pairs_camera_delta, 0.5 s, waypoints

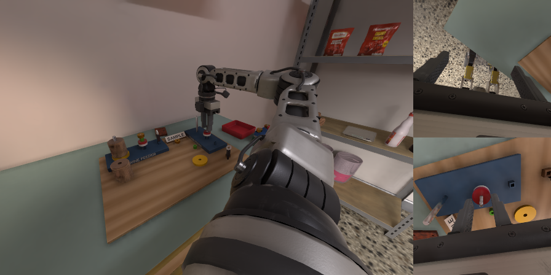R 1 -48 603, 0 87 50, 58 40 -70, 31. L -390 55 24, 0 87 50, 43 -45 78, 110. Base. Head -65 30. Camera 347, 0 -87 -50

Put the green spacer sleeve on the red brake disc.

R: position x=-48 y=+40 z=-32 rotation rx=-0.1 ry=+0.0 rz=-0.1 | L: position x=+0 y=+0 z=+0 | base forward=+0 left=+0 turn_left=+0.0
